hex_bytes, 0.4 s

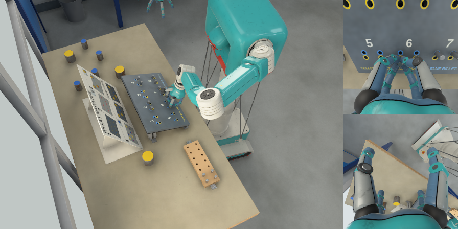R -65 1088 1428, 0 100 0, 26 0 -97, 126, tips 0 -73 123, 72 0 123, 0 72 123, -72 0 123. L 2 1222 853, -32 94 -15, -90 -24 36, 7, tips 0 8 123, 9 0 123, 0 -12 123, -10 0 122. Base. Camera 1303, 0 84 54, 100 0 0

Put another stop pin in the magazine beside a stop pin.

8008008008008008000008008008008008008008008008008008008007FD7FE822800800800FFF8008008008027F38028008008008027F37FE800800800
